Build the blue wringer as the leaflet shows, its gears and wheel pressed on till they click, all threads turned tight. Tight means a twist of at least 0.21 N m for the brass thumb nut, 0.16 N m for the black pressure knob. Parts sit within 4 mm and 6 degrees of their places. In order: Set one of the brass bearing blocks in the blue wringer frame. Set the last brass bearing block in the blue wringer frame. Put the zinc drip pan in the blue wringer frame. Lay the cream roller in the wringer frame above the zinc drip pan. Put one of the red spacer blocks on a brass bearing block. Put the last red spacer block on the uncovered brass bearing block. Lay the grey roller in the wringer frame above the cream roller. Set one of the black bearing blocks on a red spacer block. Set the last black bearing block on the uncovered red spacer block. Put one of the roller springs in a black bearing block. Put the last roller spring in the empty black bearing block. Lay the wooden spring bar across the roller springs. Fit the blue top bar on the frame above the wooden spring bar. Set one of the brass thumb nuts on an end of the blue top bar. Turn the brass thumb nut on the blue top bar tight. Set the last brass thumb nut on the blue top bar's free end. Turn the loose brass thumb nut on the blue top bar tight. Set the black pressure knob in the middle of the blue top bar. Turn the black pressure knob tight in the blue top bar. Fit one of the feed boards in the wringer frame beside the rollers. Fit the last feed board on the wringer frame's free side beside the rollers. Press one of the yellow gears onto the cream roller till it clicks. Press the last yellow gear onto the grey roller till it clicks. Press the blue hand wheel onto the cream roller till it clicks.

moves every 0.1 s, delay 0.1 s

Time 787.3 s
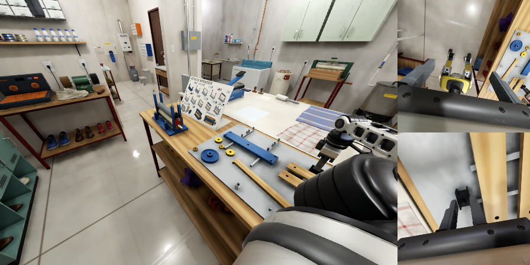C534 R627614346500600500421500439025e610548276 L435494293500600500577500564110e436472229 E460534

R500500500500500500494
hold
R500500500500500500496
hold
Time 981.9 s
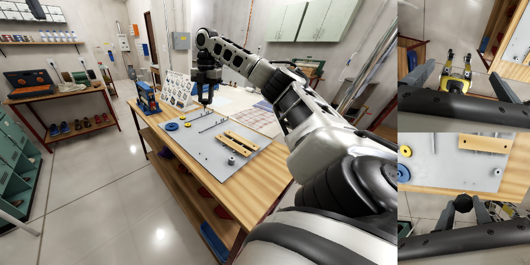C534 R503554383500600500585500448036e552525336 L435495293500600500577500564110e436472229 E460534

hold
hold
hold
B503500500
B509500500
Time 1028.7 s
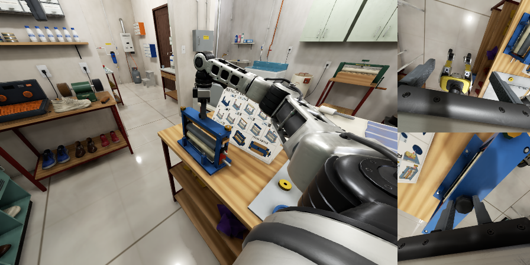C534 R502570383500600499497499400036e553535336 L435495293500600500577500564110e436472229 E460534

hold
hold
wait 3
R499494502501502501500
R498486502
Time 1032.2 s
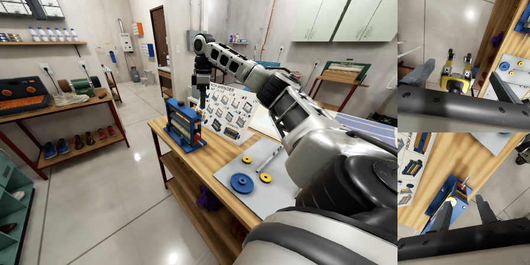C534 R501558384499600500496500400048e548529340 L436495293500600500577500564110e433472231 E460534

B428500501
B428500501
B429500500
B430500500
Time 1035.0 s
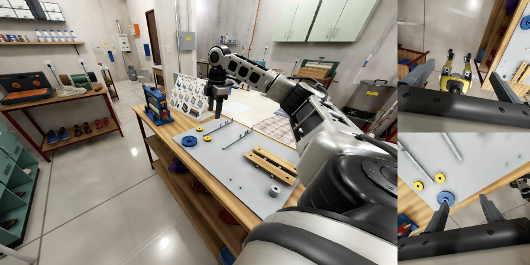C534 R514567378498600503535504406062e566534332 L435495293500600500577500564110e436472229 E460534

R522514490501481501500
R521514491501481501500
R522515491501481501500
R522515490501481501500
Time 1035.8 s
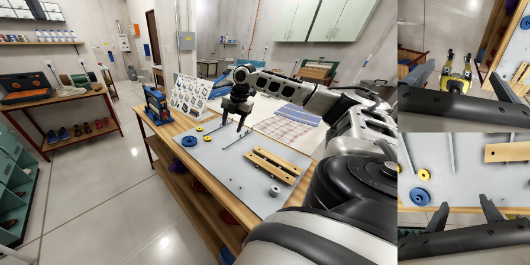C534 R533579370493600505579508439062e588535319 L435495293500600500577500564110e436472229 E460534

R522514490501481502500
R522514490501481502500
R521514490501481501500
R521515490500481501500
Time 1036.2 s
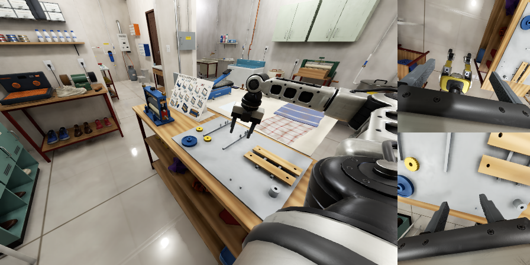C534 R542585365490599503592511463062e595533311 L435495293500600500577500564110e436472229 E460534

R522514490500481501500
R522514489500482502500e512498483
R522514489500482502500
R521514489500481502500
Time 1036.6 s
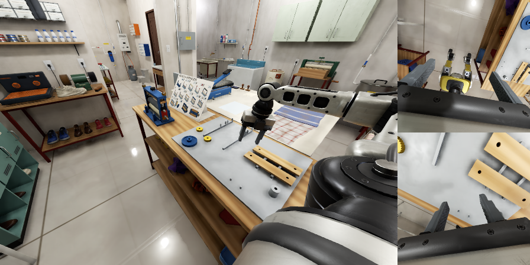C534 R551591361487599500599513490062e601532303 L436495293500600500577500564110e436472229 E460534

R522515490500481501500
R522514490500481501500
R522514489500481501500
R522514489500481502500
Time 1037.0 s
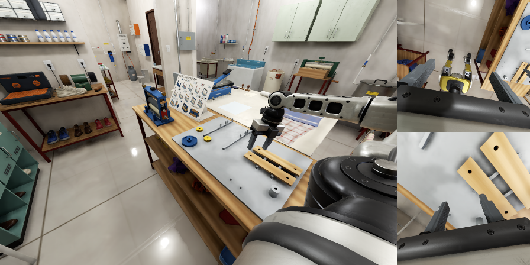C534 R561597356485599497597515518062e604530297 L435495293500600500577500564110e436472229 E460534

R522514489499481502500
R523514489499481501500
R522514489500481501500
R521514490500482501500
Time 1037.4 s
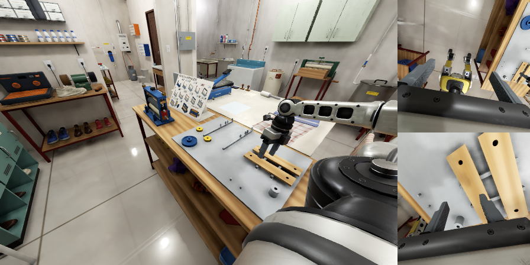C534 R570603352485598491588518544062e606529293 L435495293500600500577500564110e436472229 E460534

R519513491499484501500e503503493
R515509493499488501500
R510506495500491501500
hold
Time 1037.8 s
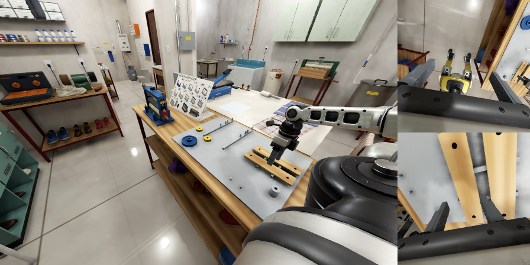C534 R577608348485598488577520561062e607529290 L435495293500600500577500564110e436472229 E460534

hold
hold
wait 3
R500500501
hold
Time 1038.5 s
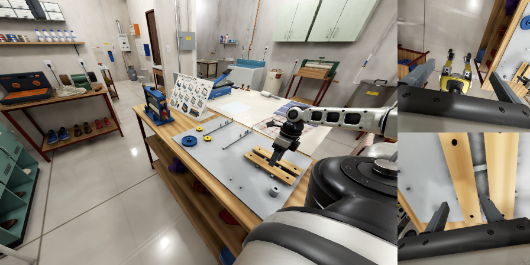C534 R578608348485598488575519563062e607529290 L435495293500600500577500564110e436472229 E460534

hold
hold
R499506500500500500505
R499513499
R499518499
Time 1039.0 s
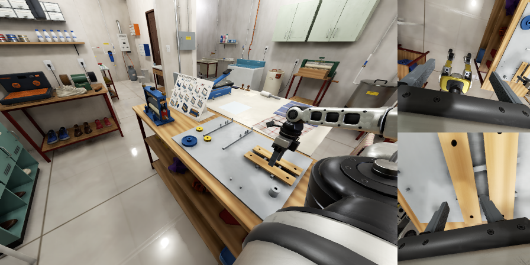C534 R578609348485598488575519563067e607529291 L435495293500600500577500564110e436472229 E460534

R500518500500499499500
R500515500
R500512500
R500510500
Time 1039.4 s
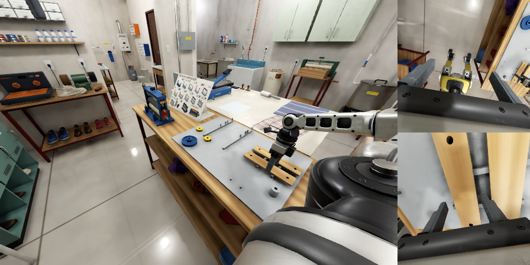C534 R578616348486598487575519564067e606530293 L435495293500600500577500564110e436472229 E460534

R500508500
R500505500
hold
hold
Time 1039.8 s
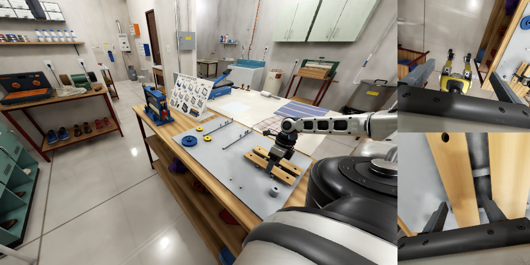C534 R578620348486598487575519563067e605531295 L435495293500600500577500564110e436472229 E460534

hold
R500500500500500500493
hold
hold
R500500500500500500493
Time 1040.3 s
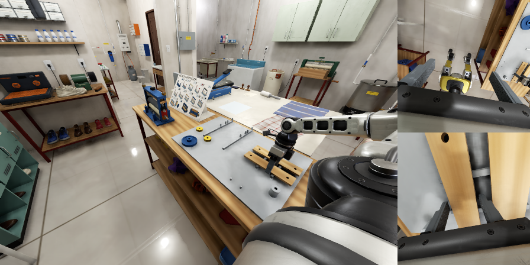C534 R578620348486598487575519563060e605531295 L435495293500600500577500564110e436472229 E460534

hold
R500500500500500500493
hold
R500500500500500500493
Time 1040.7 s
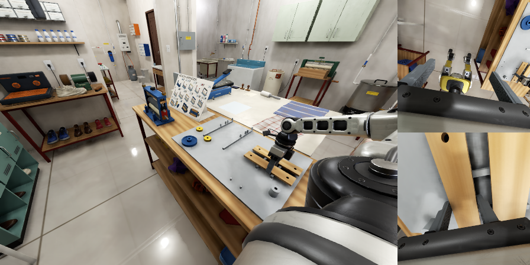C534 R578620348486598487575519563050e605531295 L435495293500600500577500564110e436472229 E460534

R500496500
R500488500
R500477500
R500466500
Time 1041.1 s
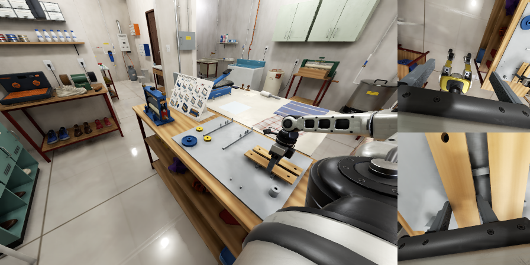C534 R578616348486598487575519563050e606530294 L435495293500600500577500564110e436472229 E460534

R494462503500501501500
R482463510498501503500
R469471517496502505500
R459483523495503506500
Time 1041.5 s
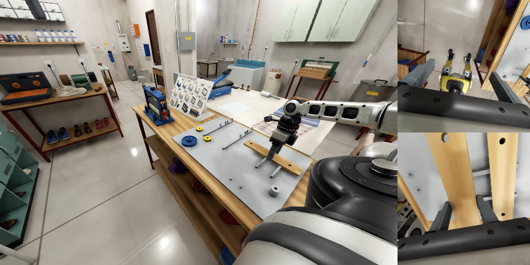C534 R573601351483598486575522562050e606529292 L435495293500600500577500564110e436472229 E460534

R456492525495503506500
R457495524496502506500
R464496520497502506500
R474497515498502504500
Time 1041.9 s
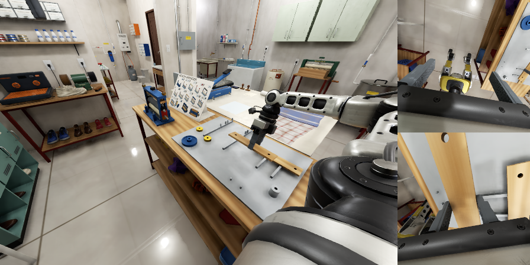C534 R555597360474595480575533558050e600532305 L436495293500600500577500564110e436472229 E460534

R485498509499501502500
R494499503
hold
hold
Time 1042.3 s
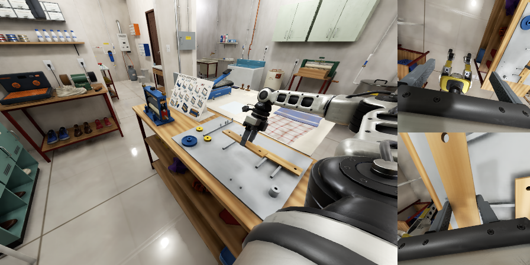C534 R549597364471593479575536556050e596534311 L435495293500600500577500564110e436472229 E460534

R500500500
B502500500
B506500500
B512500500
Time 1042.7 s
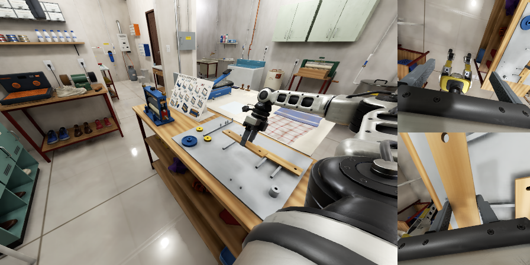C534 R549596364471594479575535556050e596534311 L435494293500600500577500564110e436472229 E460534

B519500500
B526500500
B533500500
B538500500
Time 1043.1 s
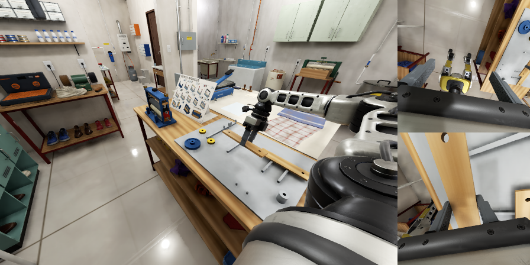C534 R549597364471594479575535556050e597534309 L435494293500600500577500564110e437472228 E460534

B544500500
B549500499
B554500499
B558500500
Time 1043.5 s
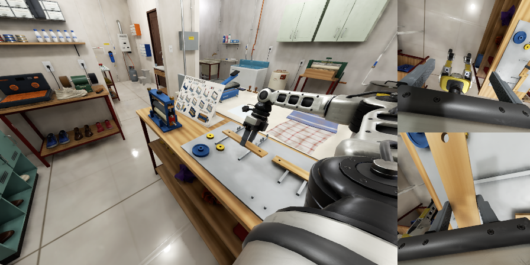C534 R549597364471594479575535556050e597534309 L435495293500600500577500564110e437472227 E460534

B562500500
B565500500
B568500500
B571500500
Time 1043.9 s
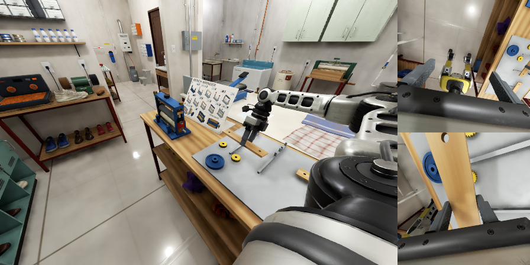C534 R549597364471594479575535556050e598534308 L435495293500600500577500564110e438472226 E460534

B573500499
B574500499
B574500500
B574500500
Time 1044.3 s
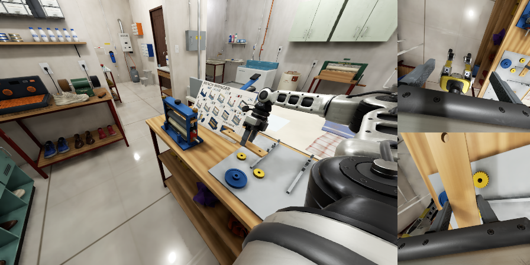C534 R549597364471594479575535556050e598534307 L435495293500600500577500564110e438472226 E460534

B574500500
B573500499
B571500499
B568500500
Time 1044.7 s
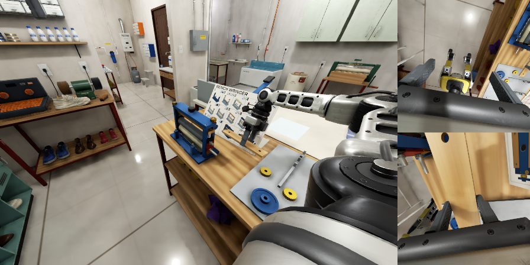C534 R549597364471594479575535556050e598534308 L435495293500600500577500564110e438472226 E460534

B566500500
B562500500
B558500500
B554500500
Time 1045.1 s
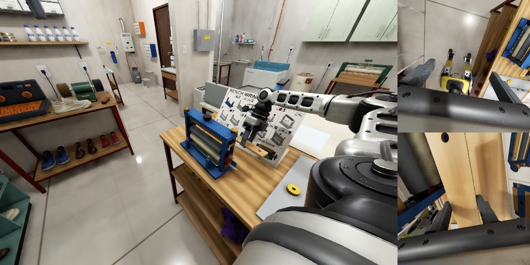C534 R549597364472594479575535556050e598534308 L436495293500600500577500564110e438472226 E460534

B549500499
B543500499
B538500500
B532500500
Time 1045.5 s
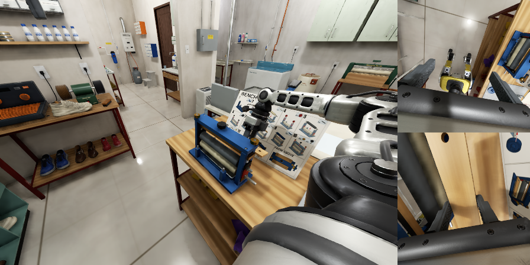C534 R549597364472594479575535556050e597534309 L436495293500600500577500564110e437472227 E460534

B526500500
B519500500
B513500500
B506500500
